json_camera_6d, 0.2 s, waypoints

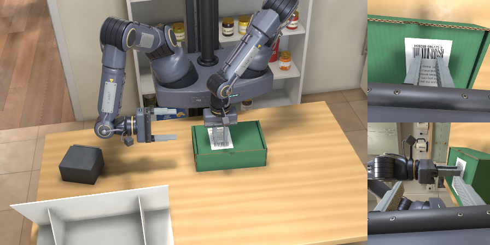R -36 7 1631, 100 -2 5, -1 86 51, 88. L 128 56 1717, 5 78 62, -100 8 -2, 24. Base. Camera 1218, -5 -78 -62
{"right": {"position": [-0.036, 0.007, 1.631], "rotation": [0.057, 0.507, -0.860, -0.008, 0.862, 0.507], "gripper": 0.088}, "left": {"position": [0.128, 0.056, 1.717], "rotation": [0.062, 0.622, -0.781, -0.997, 0.079, -0.016], "gripper": 0.024}, "base": [0.000, 0.000, 0.000]}

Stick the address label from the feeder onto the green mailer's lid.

{"right": {"position": [-0.036, 0.006, 1.631], "rotation": [0.058, 0.505, -0.861, -0.008, 0.863, 0.506], "gripper": 0.088}, "left": {"position": [0.129, 0.064, 1.702], "rotation": [0.062, 0.619, -0.783, -0.997, 0.078, -0.017], "gripper": 0.024}, "base": [0.000, 0.000, 0.000]}
